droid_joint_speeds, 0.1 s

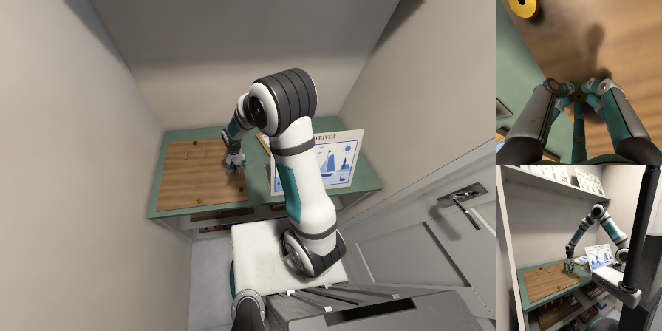R joints -22 32 114 0 34 4, 507 179 25, 0 0 -100, 95 30 0, 21, tips 0 -18 147, 18 -5 147, 11 15 147, -11 14 147, -18 -6 146. Torso joints 644. Base. Head -8 56. Camera 13 178 778, 55 -8 -83, -13 -99 0

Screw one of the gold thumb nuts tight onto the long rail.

[0.00, 0.00, 0.00, 0.00, 0.00, 0.00, 0.96, 0.000, 0.000, 0.000, 0.000, 0.000, 0.000, 0.000, 0.000, 0.000, 0.000, 0.000, 0.000, 0.000, 0.000, 0.000, 0.000, 0.000, 0.000, 0.00, 0.00, 0.00]
